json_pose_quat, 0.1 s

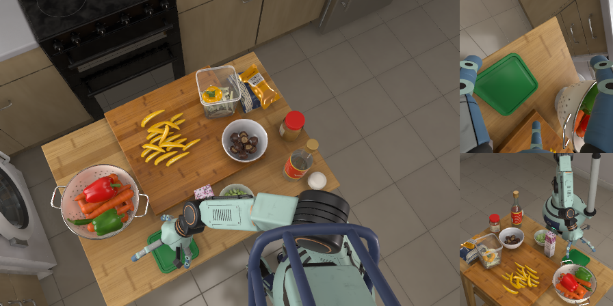R 281 403 116, 0 56 -83, 87 41 28, 142, tips 0 -95 139, 82 47 139, -81 47 139. Camera 112 319 1294, 27 -20 -94, -48 -88 4
{"arm": {"position": [0.281, 0.403, 0.116], "rotation": [0.148, -0.479, -0.827, -0.253], "gripper": 0.142, "thumb": [0.000, -0.095, 0.139], "index": [0.082, 0.047, 0.139], "middle": [-0.081, 0.047, 0.139]}}

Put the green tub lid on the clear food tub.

{"arm": {"position": [0.281, 0.405, 0.097], "rotation": [0.149, -0.475, -0.830, -0.253], "thumb": [0.000, -0.104, 0.132], "index": [0.090, 0.052, 0.133], "middle": [-0.089, 0.051, 0.133]}}
